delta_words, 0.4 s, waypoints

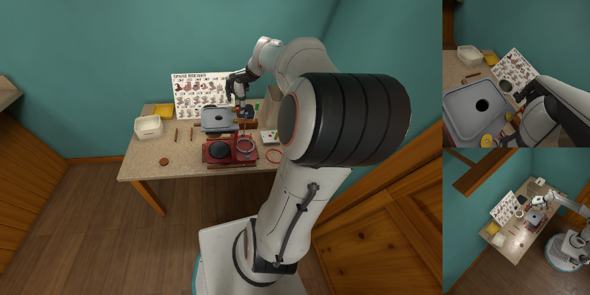R 64 465 657, 0 100 -1, -44 0 90, 66, tips 21 2 177, 21 118 178, 8 62 106, -16 57 94, -31 55 85. Base. Camera 786, 0 77 64, 100 0 0

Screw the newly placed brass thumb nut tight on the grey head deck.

R down 22 ccw 2 close 27t500518499i502479479r499500499l501501499 B500500500
